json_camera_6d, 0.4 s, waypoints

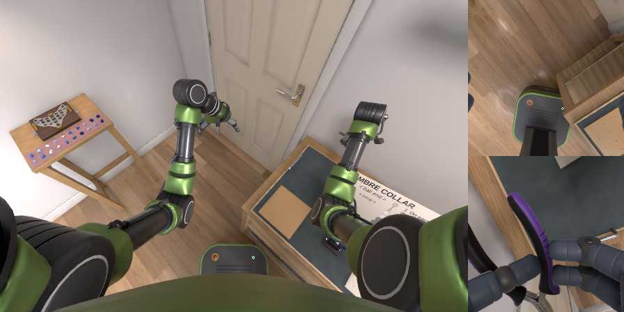R 496 -55 824, 0 50 87, -86 44 -25, 5, tips 0 -12 128, 12 10 130, -12 11 130. L -61 -101 742, -4 35 94, 100 -6 7, 126, tips 0 75 145, 12 -74 147, -12 -74 147. Base. Camera 1769, 0 -50 -87
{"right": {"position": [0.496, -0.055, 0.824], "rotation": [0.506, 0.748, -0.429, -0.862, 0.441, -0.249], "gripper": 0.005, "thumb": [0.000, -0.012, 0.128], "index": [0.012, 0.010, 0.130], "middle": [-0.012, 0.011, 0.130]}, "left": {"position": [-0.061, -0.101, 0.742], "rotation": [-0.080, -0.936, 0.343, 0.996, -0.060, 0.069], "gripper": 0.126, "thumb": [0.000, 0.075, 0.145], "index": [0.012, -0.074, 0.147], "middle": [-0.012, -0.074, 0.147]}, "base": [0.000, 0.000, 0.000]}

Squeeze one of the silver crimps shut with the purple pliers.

{"right": {"position": [0.496, -0.070, 0.798], "rotation": [0.506, 0.747, -0.431, -0.863, 0.438, -0.252], "gripper": 0.000, "thumb": [0.000, -0.007, 0.125], "index": [0.012, 0.006, 0.128], "middle": [-0.012, 0.007, 0.128]}, "left": {"position": [-0.061, -0.101, 0.742], "rotation": [-0.080, -0.936, 0.343, 0.996, -0.060, 0.069], "gripper": 0.126, "thumb": [0.000, 0.075, 0.146], "index": [0.012, -0.074, 0.146], "middle": [-0.012, -0.074, 0.147]}, "base": [0.000, 0.000, 0.000]}
